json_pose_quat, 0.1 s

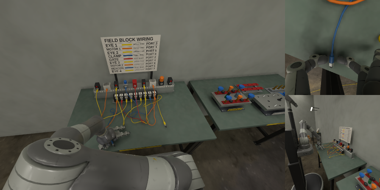R 336 318 7, 2 -14 -99, 52 -85 13, 24, tips 0 -25 158, 30 124 157, 0 22 160, -30 124 157. Base. Head -8 47. Camera 19 146 815, 67 -9 -73, -14 -99 0
{"arm": {"position": [0.336, 0.318, 0.007], "rotation": [0.068, 0.961, 0.268, -0.009], "gripper": 0.024, "thumb": [0.000, -0.025, 0.158], "index": [0.030, 0.124, 0.157], "middle": [0.000, 0.022, 0.160], "ring": [-0.030, 0.124, 0.157]}, "base": [0.000, 0.000, 0.000], "head": [-0.138, 0.822]}

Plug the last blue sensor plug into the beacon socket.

{"arm": {"position": [0.336, 0.318, 0.004], "rotation": [0.067, 0.961, 0.268, -0.008], "index": [0.030, 0.125, 0.157]}}
